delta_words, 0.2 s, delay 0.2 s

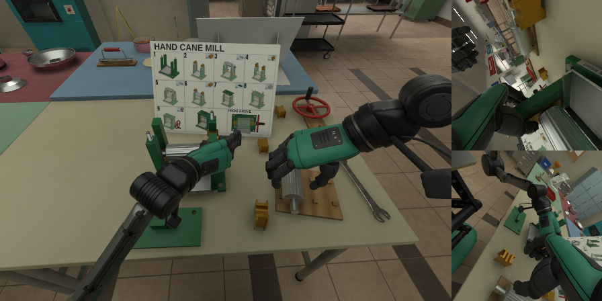R 138 325 214, 1 100 8, -100 0 10, 56, tips 15 11 125, 21 82 125, 4 82 125, -12 83 122, -27 85 110. L -30 359 356, -11 26 96, -99 -10 -8, 26, tips 18 -27 127, 22 -68 128, 4 -67 129, -13 -107 122, -28 -104 102. Base. Head -3 40. Camera 1295, 0 73 68, 100 -1 0

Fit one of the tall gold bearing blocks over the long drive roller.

R left 1 open 1t500500500m500500500r500500500l500500500 L left 1 up 62 tipaway 0 open 7t500504499i499494499m500494499r500501500l500500500 B500500500
